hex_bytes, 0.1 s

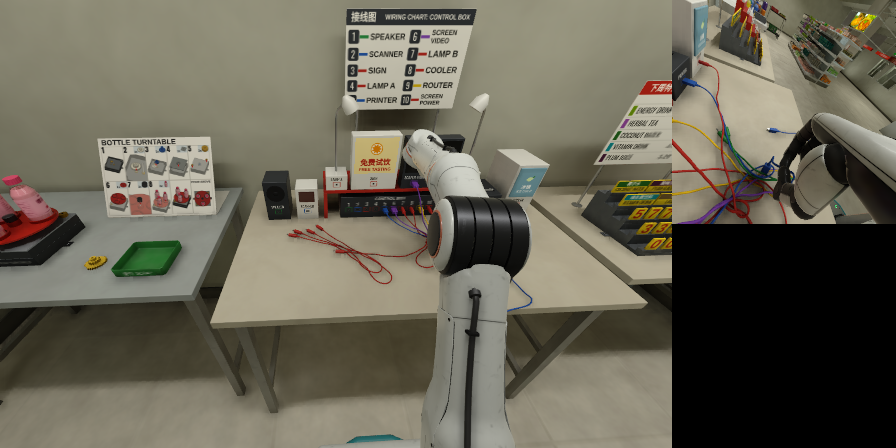R 364 511 641, 3 100 6, 90 0 -44, 0, tips 24 58 155, 27 73 157, 9 64 89, -15 61 79, -31 59 72. Base. Head -3 37. Camera 622, 0 60 80, 100 0 0

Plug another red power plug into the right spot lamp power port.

8028017CE8018007F7FFF800800800800800800800800800800800800800800800800800800800800
